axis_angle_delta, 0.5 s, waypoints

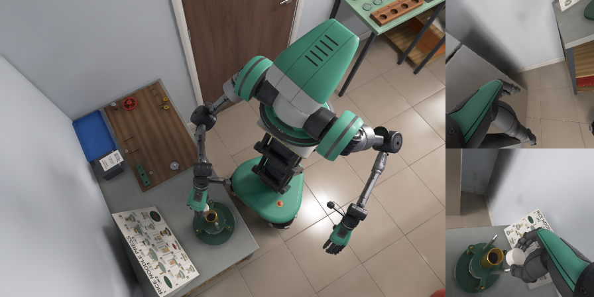R 523 -59 321, -1 -1 -100, 92 40 -1, 34, tips 15 22 124, 24 71 125, 6 71 125, -10 42 56, -22 42 51. L 226 441 121, -1 -1 -100, -98 -18 2, 96, tips 15 12 123, 21 -101 126, 4 -106 126, -13 -107 122, -28 -104 102. Base. Camera 629 234 1609, -26 -29 -92, -66 75 -5

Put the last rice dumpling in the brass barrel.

right position: 0.0 3.4 -5.5; rotation: -0.32 -0.39 0.86 1.5; gripper: 2.0; thumb: 0.0 0.6 -0.1; index: 0.0 -0.3 -0.1; middle: 0.0 -0.3 -0.1; ring: 0.0 0.0 0.0; little: 0.1 -0.1 0.1
left position: 0.0 0.0 0.0; rotation: -0.36 -0.93 -0.02 0.3; thumb: 0.0 0.0 0.0; index: 0.0 -0.4 -0.1; middle: 0.0 0.0 0.0; little: 0.0 0.0 0.0
base: 0.0 0.0 0.0
